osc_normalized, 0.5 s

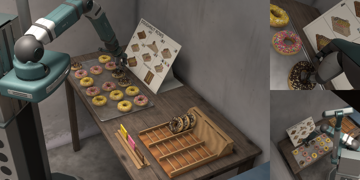R 223 614 824, -2 -6 -100, 28 96 -6, 20, tips 15 23 124, 15 71 126, 6 43 74. Base. Camera 836 -1047 1903, -25 78 -57, 95 31 1

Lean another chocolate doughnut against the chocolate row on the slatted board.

[0.002, -0.004, -0.081, 0.000, 0.000, 0.000, 0.67, 0.000, 0.025, 0.000, 0.002, -0.039, -0.001, 0.000, 0.000, 0.000, 0.000, 0.000, 0.000]
